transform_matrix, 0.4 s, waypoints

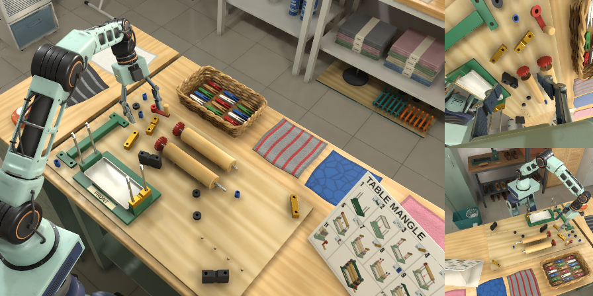R 573 -47 165, -20 -32 -93, 85 -52 0, 92. Base. Camera -270 -619 1253, 58 20 -79, 37 -93 3
matrix: 0.482 0.853 -0.199 0.573 0.792 -0.521 -0.319 -0.047 -0.375 -0.004 -0.927 0.165; gripper: 0.092
base: 0.000 0.000 0.000

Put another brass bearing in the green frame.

matrix: 0.039 0.999 -0.016 0.619 0.927 -0.042 -0.372 -0.027 -0.372 0.000 -0.928 0.114
